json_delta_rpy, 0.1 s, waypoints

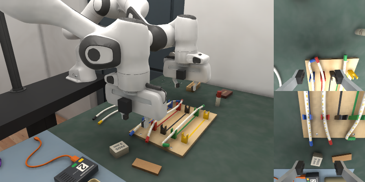R 761 -173 88, 1 1 -100, 99 -15 0, 62. L 811 173 86, 6 0 -100, 99 -15 6, 61. Camera 1024 -620 397, -46 80 -38, 87 49 -1

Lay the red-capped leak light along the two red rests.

{"right": {"position": {"x": -42.3, "y": -22.3, "z": 39.6}, "rotation": {"roll": 0.0, "pitch": 0.2, "yaw": 0.0}, "grip": 1.00}, "left": {"position": {"x": -39.7, "y": 22.5, "z": 40.3}, "rotation": {"roll": 0.0, "pitch": 0.1, "yaw": 0.0}, "grip": 1.00}}
